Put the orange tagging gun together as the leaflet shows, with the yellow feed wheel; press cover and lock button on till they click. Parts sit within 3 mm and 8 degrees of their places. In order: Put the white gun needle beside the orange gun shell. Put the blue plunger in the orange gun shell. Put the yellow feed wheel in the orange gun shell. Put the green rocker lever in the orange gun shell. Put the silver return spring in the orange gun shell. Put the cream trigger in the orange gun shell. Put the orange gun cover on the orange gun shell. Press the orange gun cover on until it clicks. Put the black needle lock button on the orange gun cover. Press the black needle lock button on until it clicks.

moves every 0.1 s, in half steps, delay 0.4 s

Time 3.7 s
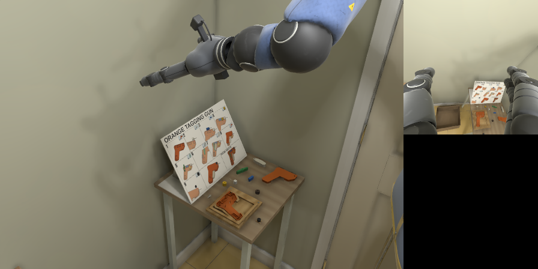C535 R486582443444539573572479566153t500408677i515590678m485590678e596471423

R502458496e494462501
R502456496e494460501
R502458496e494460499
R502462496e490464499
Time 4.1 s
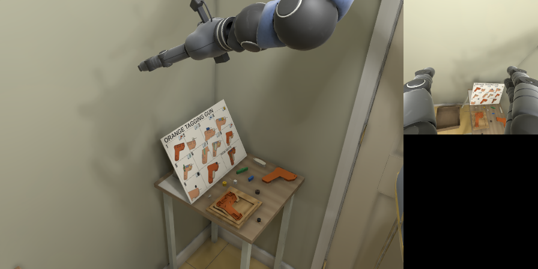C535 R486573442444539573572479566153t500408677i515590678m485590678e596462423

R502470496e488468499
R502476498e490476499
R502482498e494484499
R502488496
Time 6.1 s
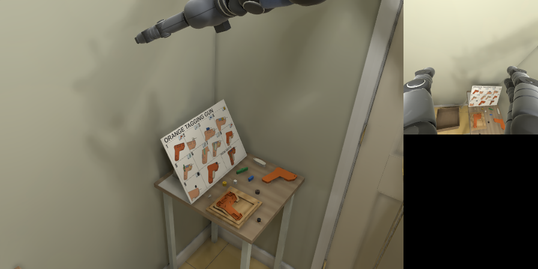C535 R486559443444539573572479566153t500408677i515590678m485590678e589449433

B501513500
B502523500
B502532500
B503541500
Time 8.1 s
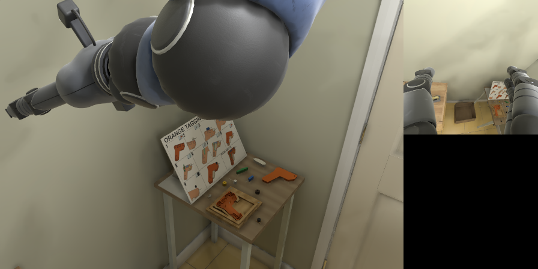C535 R453559368444538573572479566153t500408677i515590678m485590678e556449360

hold
hold
hold
R487512505490496499500e503496528
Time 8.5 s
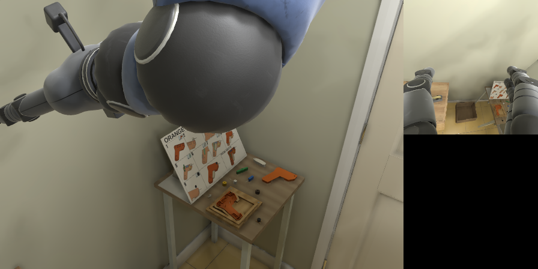C535 R451559364444539573572479566153t500408677i515590678m485590678e554449355

R476530522476490498500e503496577
R468542539468486499500
R463552553466486501500
R458562562463486505500
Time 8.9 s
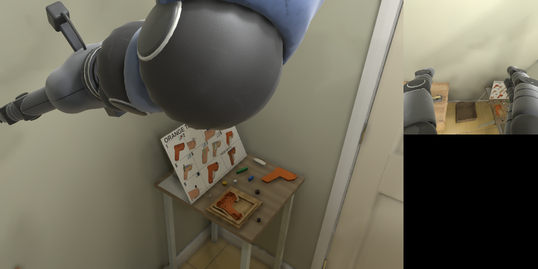C535 R451559365444539573572479566153t500408677i515590678m485590678e554449355

R452568562459486508500
R452574562459488512500e491560684
R452578564460490518500e494576678
R452580566462494523500e492592674
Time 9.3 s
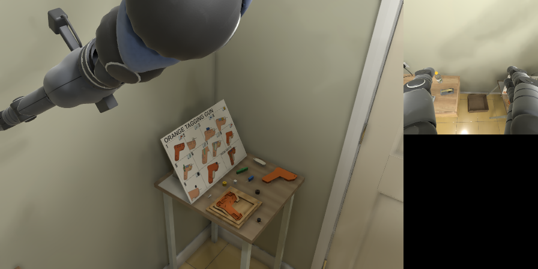C535 R442570373438554557566495575153t500408677i515590678m485590678e553449377

R453584572461500527500e492606670
R455588574461506531500e490616654
R457590574463510535500e487624637
R461590575466516537500e483628619
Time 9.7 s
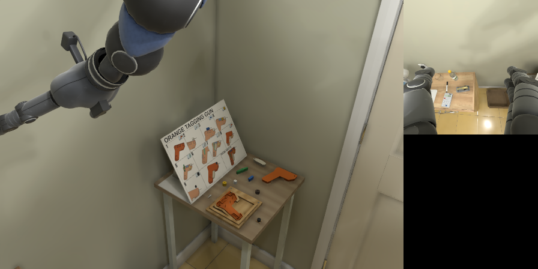C535 R430587387429562535559524577153t500408677i515590678m485590678e549461413

R465590575468522539500e479630600
R473590572472526540500e473630580
R479588572474530542500e466630561
R490586569478534542500
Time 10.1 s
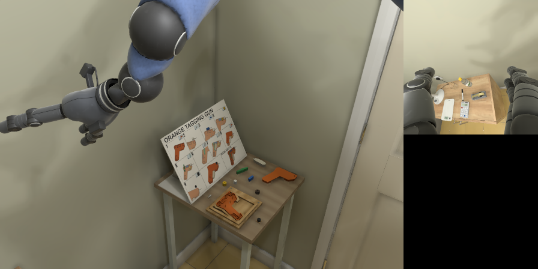C535 R419606403418553523554557562153t500408677i515590678m485590678e546484443

R498584568480536542500
R510578563482536541500e465632529
R519570556484534539500e466624519
R526560547487532533500e482626520
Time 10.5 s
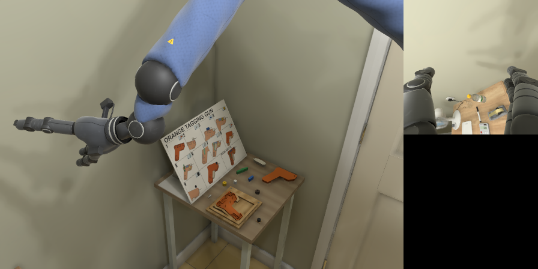C535 R412625420412534532545582537153t500408677i515590678m485590678e539510459

R529548537488528525500e501628530
R531544535488526521500e515630534
R533542535488526519500e527626531
R535540531487526515500e541620532
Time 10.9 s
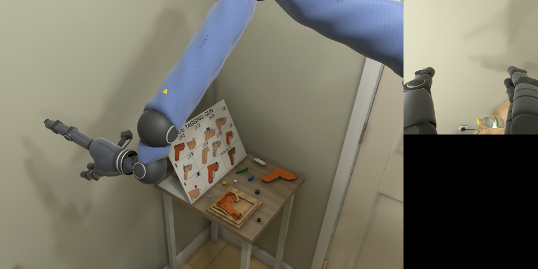C535 R413639433414518548529594517153t500408677i515590678m485590678e533539467

R537538532487526513500
R539538532487526513500
R541536530487524511500
R543534530485524507500
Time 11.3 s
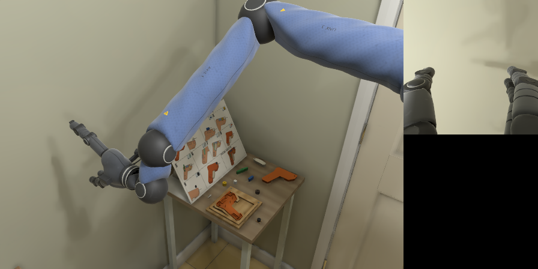C535 R419649441423511563516599502153t500408677i515590678m485590678e538568476

R543532530483524506500
R547532532484524504500
R549530535484524503500
R551530533482524500500
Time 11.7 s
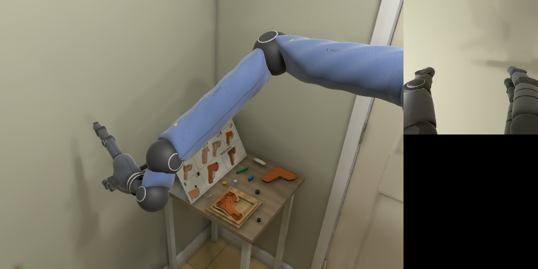C535 R427658450436514576508599488153t500408677i515590678m485590678e550593482

R553528533482524500500
R555528533482522498500
R553526533482520498500
R557526533482520498500
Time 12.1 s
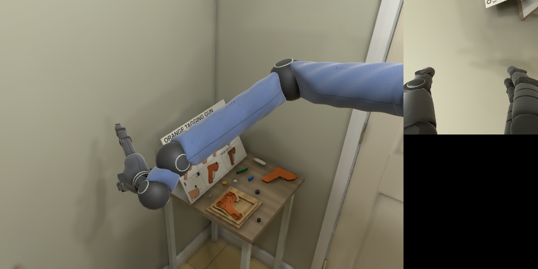C535 R437666458451524583502596473153t500408677i515590678m485590678e563614484

R559524534480520498500
R559524534480520496500
R563524534480518496500
R563522532480516496500
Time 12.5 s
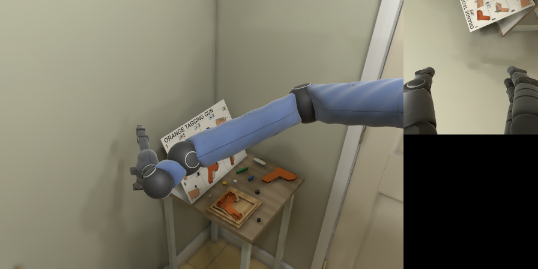C535 R450674467467540585498590457153t500408677i515590678m485590678e578632482

R565522532480516496500
R567522532478516498500
R571522535478516498500
R575522535478516498500
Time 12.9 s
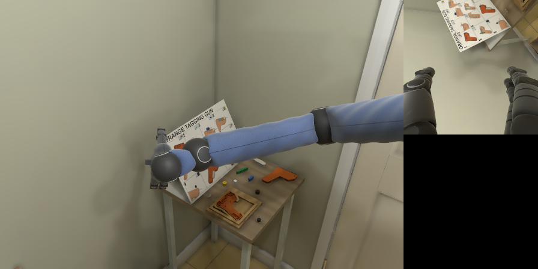C535 R463680475480556581493581442153t500408677i515590678m485590678e593649477

R583522538476516500500e562566441
R587522538474516502500e559568431
R595524541474516504500
R606526544471518505500
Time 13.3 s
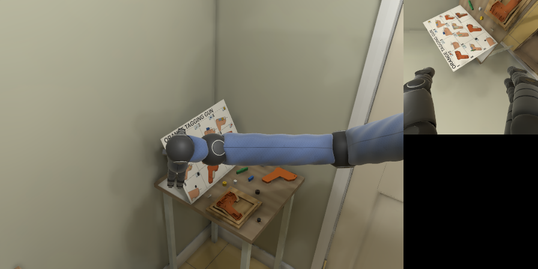C535 R478686484491570571488570429153t500408677i515590678m485590678e608665467

R614526547471518509500
R614526545475518512500
R617526543479518514500
R617524541480518516500e501548400
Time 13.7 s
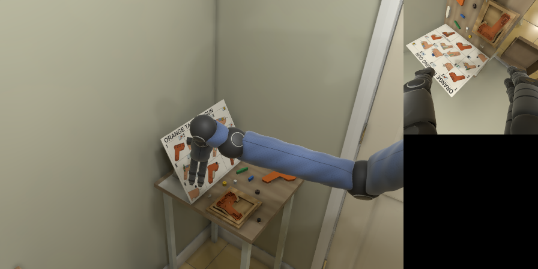C535 R496692492496582556480555419153t500408677i515590678m485590678e621681451

R617524539482520516500e487538406
R613522537484520517500e474530417
R605520534488520517500
R598518529491518515500
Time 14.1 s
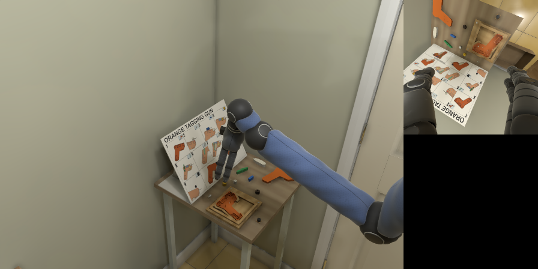C535 R525699505492593535463530412153t500408677i515590678m485590678e627698423

R590516524493518513500
R579512519495518514500
R559508514497514512500
R539504508497510510500
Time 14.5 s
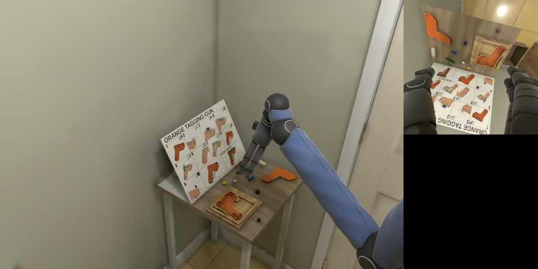C535 R550706513482595524448512415153t500408677i515590678m485590678e620706402

R520500504497508506500
hold
hold
hold
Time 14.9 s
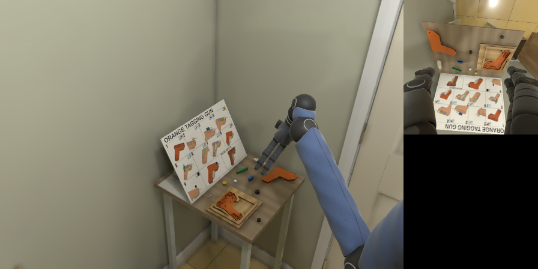C535 R566709517474594522439501421153t500408677i515590678m485590678e608707392

hold
hold
hold
R498492496
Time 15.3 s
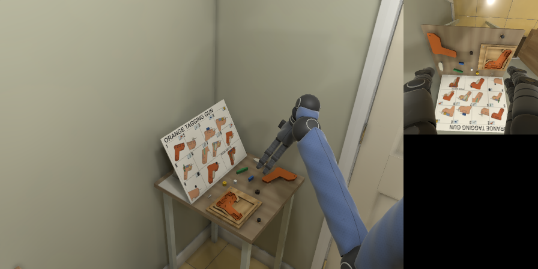C535 R567710518473594521436499423153t500408677i515590678m485590678e606707392

R499490494
hold
hold
hold
hold
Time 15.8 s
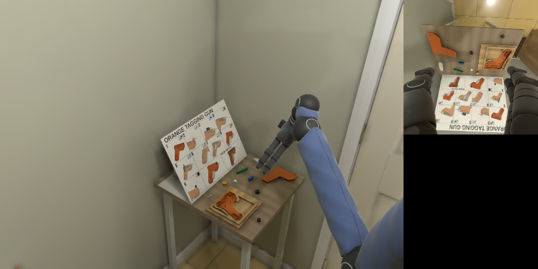C535 R567709518473594521436500423153t500408677i515590678m485590678e606707392

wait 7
R500500500t500501500i500499500m500499500
R489512507498500498500t500509500i500491500m500491500
R479528512497498494500t500512500i500488500m500488500
R472536518497498494500t500511500i500489500m500489500e510494527
R472540520495498493500t500508499i500490499m500490499e503494530
